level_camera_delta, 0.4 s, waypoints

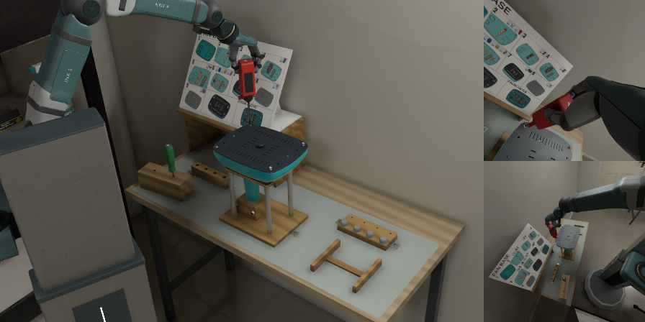R -39 719 1611, 4 100 -2, 77 -2 64, 29, tips 37 29 121, 19 76 126, 3 70 126. Base. Camera 1194, -4 54 84, 100 7 0

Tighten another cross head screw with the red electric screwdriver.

R500505498499500502485t493523492i501485498m500492498
